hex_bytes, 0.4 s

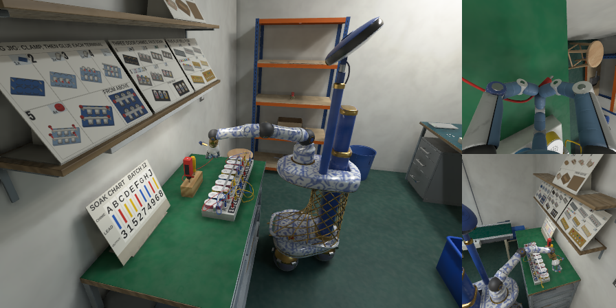R -136 778 1567, -11 86 50, 76 -26 60, 3, tips 0 -9 132, 8 4 129, -8 7 133. Base. Camera 837, 0 43 90, 100 0 0

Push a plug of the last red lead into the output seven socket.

9189806357FA818732FFF800800800800800800800800800800800800
